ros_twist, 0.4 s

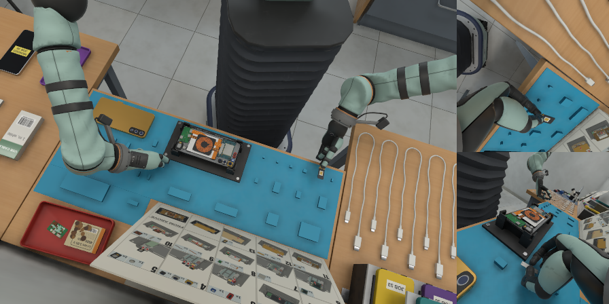R 384 -356 8, -31 10 -94, 27 96 2, 0, tips 15 31 90, 15 47 92, 6 37 56. L 431 65 40, 86 -51 -6, 9 4 99, 0, tips 14 -35 104, 15 -44 105, 5 -38 52. Base. Camera 647 -244 724, -36 10 -93, 7 99 8

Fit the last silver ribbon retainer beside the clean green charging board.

right_twist: {linear: {x: -0.077, y: -0.007, z: -0.001}, angular: {x: 0.05, y: 0.04, z: -0.24}}
right_gripper: {position: 0.000}
right_thumb: {thumb_x: 0.000, thumb_y: 0.000, thumb_z: 0.000}
right_index: {index_x: 0.000, index_y: 0.000, index_z: 0.000}
right_middle: {middle_x: 0.000, middle_y: 0.000, middle_z: 0.000}
left_twist: {linear: {x: 0.000, y: 0.000, z: 0.000}, angular: {x: 0.00, y: 0.00, z: 0.00}}
left_gripper: {position: 0.000}
left_thumb: {thumb_x: 0.000, thumb_y: 0.000, thumb_z: 0.000}
left_index: {index_x: 0.000, index_y: 0.000, index_z: 0.000}
left_middle: {middle_x: 0.000, middle_y: 0.000, middle_z: 0.000}
cmd_vel: {linear: {x: 0.000, y: 0.000}, angular: {z: 0.000}}
